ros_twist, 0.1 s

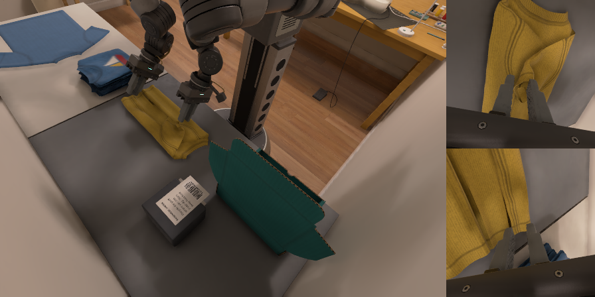R 520 -69 39, 67 5 -74, 74 6 67, 19. L 443 150 47, 49 4 -87, 87 7 50, 20. Base. Camera 718 593 625, -43 -38 -82, -77 64 10

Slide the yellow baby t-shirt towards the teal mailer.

right_twist: {linear: {x: -0.044, y: -0.004, z: 0.033}, angular: {x: 0.00, y: 0.00, z: 0.00}}
right_gripper: {position: 0.022}
left_twist: {linear: {x: -0.036, y: 0.001, z: 0.038}, angular: {x: -0.01, y: -0.03, z: 0.00}}
left_gripper: {position: 0.023}
cmd_vel: {linear: {x: 0.000, y: 0.000}, angular: {z: 0.00}}
